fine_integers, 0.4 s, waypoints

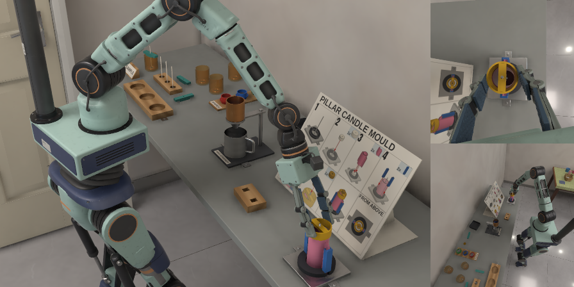R 259 -584 143, 3 -44 -90, -100 -6 0, 57. Base. Camera -647 -1303 1078, 54 66 -53, 77 -64 -2
25941,-58441,14264,20346,-19135,4758,5659,0,0,0

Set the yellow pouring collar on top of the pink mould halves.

25913,-58451,13375,20346,-19136,4761,5083,-8,2,0
